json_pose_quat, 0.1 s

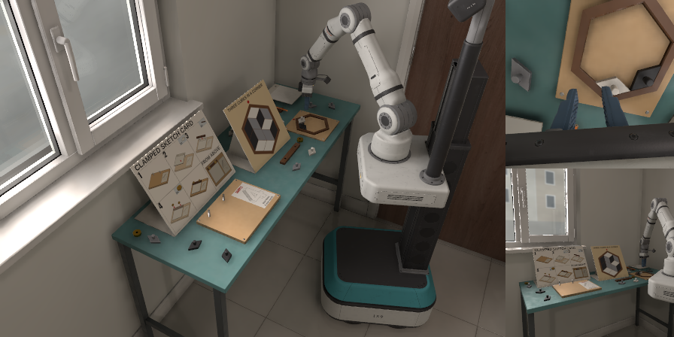R 390 -418 79, 0 1 -100, 6 100 1, 30. Base. Camera 413 1506 1231, 10 -77 -63, -99 -12 -1
{"arm": {"position": [0.390, -0.418, 0.079], "rotation": [0.001, 0.032, 0.999, 0.004], "gripper": 0.030}, "base": [0.000, 0.000, 0.000]}

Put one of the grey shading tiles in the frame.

{"arm": {"position": [0.381, -0.481, 0.078], "rotation": [-0.003, 0.132, 0.991, 0.003]}}
